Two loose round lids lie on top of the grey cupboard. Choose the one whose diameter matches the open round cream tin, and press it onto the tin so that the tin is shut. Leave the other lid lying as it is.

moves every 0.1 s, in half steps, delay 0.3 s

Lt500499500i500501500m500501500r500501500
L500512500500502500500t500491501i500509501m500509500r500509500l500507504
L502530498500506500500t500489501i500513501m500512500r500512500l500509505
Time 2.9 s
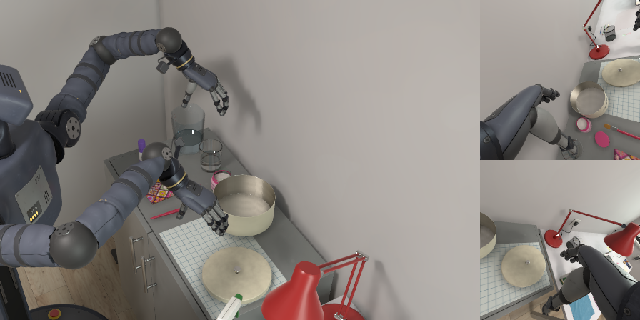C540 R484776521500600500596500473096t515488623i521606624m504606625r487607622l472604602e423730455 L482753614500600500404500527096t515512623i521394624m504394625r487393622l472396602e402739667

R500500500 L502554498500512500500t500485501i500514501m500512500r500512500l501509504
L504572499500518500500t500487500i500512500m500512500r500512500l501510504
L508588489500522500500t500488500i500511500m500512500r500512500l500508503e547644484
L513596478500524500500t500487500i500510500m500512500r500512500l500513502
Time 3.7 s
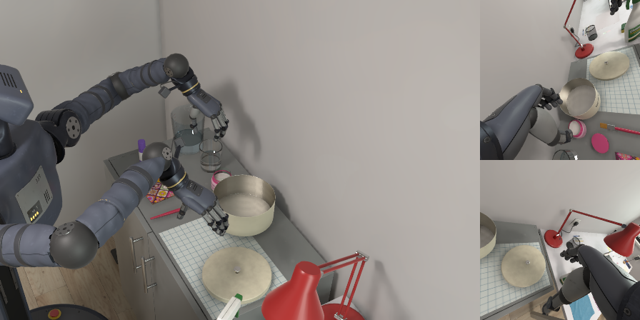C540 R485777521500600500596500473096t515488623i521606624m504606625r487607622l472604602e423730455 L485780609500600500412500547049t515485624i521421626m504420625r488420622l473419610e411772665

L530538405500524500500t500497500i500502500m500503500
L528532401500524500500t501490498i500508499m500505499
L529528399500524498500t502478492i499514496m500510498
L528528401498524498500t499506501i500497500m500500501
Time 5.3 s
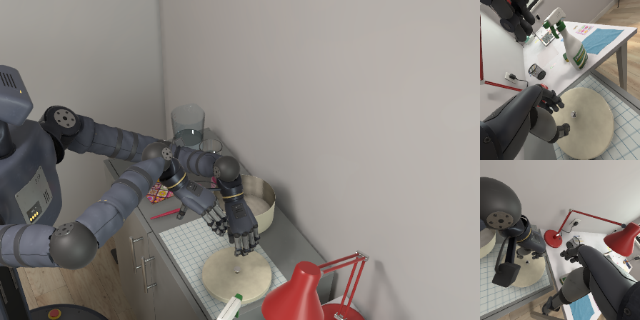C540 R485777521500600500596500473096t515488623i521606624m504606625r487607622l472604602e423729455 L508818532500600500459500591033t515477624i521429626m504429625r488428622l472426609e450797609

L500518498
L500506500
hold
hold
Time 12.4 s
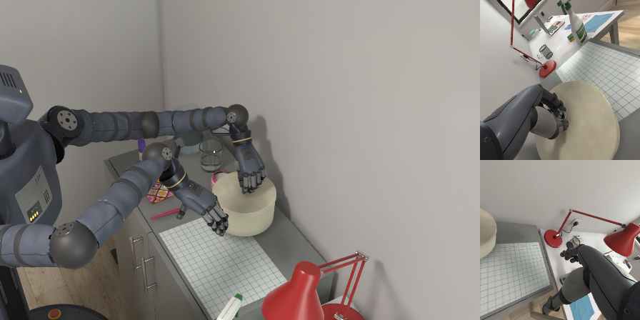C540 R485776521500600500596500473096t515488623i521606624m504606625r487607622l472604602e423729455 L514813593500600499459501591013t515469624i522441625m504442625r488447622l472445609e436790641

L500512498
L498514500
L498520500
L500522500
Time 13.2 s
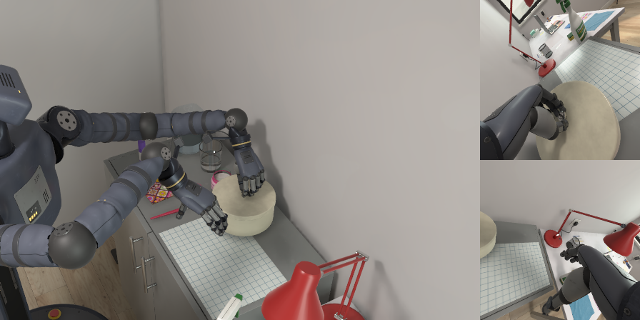C540 R484776521500600500596500473096t515488623i521606624m504606625r487607622l472604602e423729455 L514816593501600499458501591013t514469624i521441625m504442625r488447622l472445609e435791640

hold
L500522502t501495499i500503499m500501499
L500516502t501500500i501500500m500501500
L500512500t500502500i500499500m500499500r500498500l500498500
L500506500t500503500i500497500m500497500r500497500l500497500
L498502500t500505500i500495500m500495500r500495500l500495500
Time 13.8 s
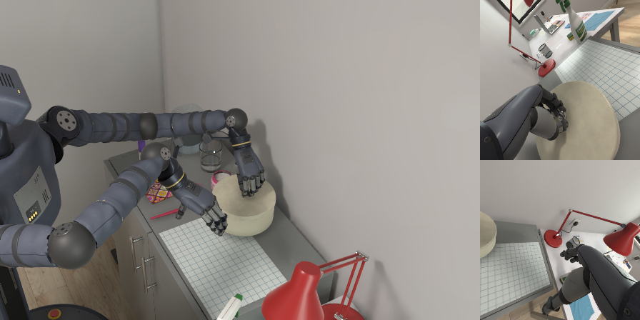C540 R484776521500600500596500473096t515488623i521606624m504606625r487607622l472604602e423730455 L514816593501600499459501591013t514469624i521441625m504442625r488447622l472445609e436791640

L500496500t500509500i500490500m500488500r500490500l500491500
L500480500t501519500i500480500m500482500r500479500l500478500
L500462500t501518500i499479500m500481500r500481500l499480501
L497444504t501511500i500487500l499482500
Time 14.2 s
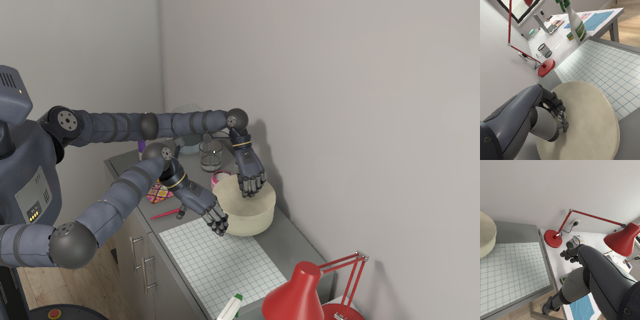C540 R485776521500600500596500473096t515488623i521606624m504606625r487607622l472604602e423730455 L514816593500600499459501591023t514474624i522436625m504436625r488441622l472440609e436791640

L495432507t500503500r500490500l501491499
L492424517
L488422527
L485432534
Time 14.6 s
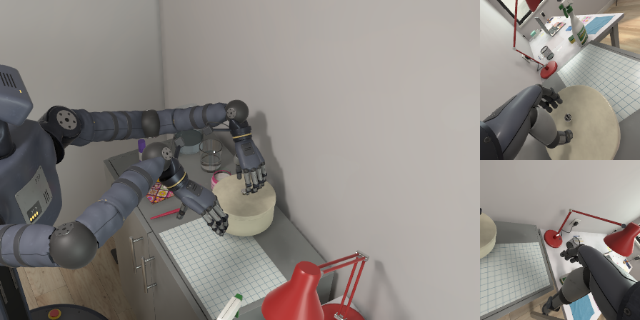C540 R485776521500600500596500473096t515488623i521606624m504606625r487607622l472604602e423729455 L513805594500600499459501591058t515490624i521417625m504418625r487421622l471417610e438787641

L483448536
L485464534
L488478527
L494490515
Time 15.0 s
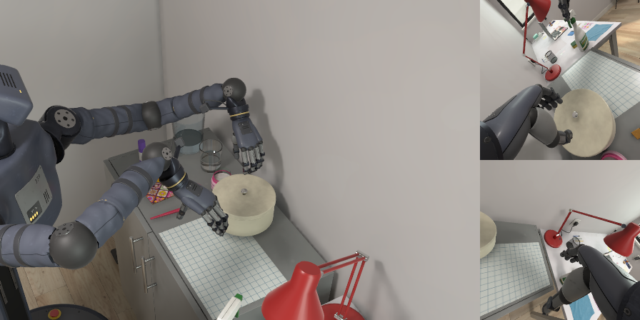C540 R484776521500600500596500473096t515488623i521606624m504606625r487607622l472604602e423729455 L510790601500600499459501591057t515490624i521417625m504418625r487417622l472415609e438781643

hold
hold
hold
hold
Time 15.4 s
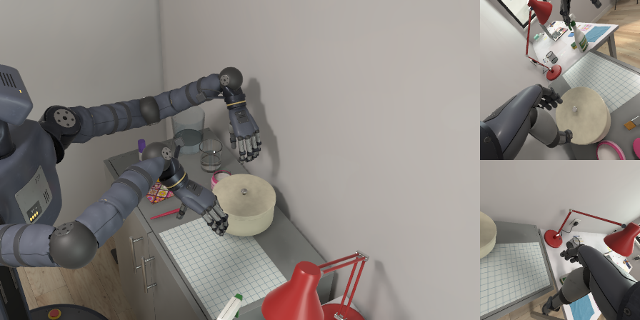C540 R484776521500600500596500473096t515488623i521606624m504606625r487607622l472604602e423729455 L509787605500600499459501591057t515490624i521417625m504418625r487417622l472415609e437779645

hold
hold
hold
hold
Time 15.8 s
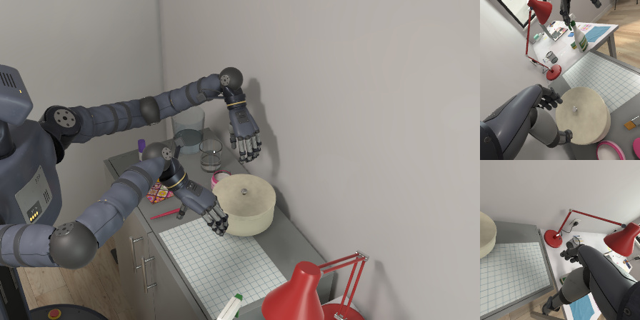C540 R485776521500600500596500473096t515488623i521606624m504606625r487607622l472604602e423729455 L509787604500600499459501591057t515490624i521417625m504418625r487417622l472415609e437779645

hold
hold
hold
hold
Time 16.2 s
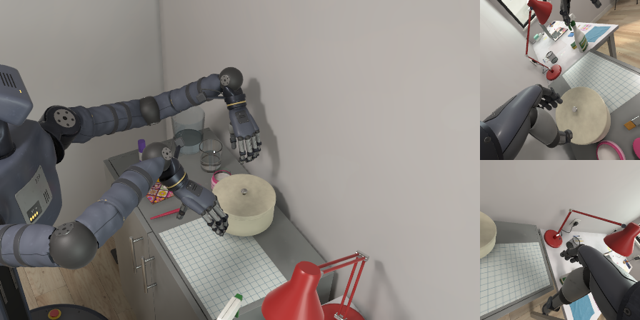C540 R485776521500600500596500473096t515488623i521606624m504606625r487607622l472604602e423729455 L509787604500600499459501591057t515490624i521417625m504418625r487417622l472415609e437779645

done
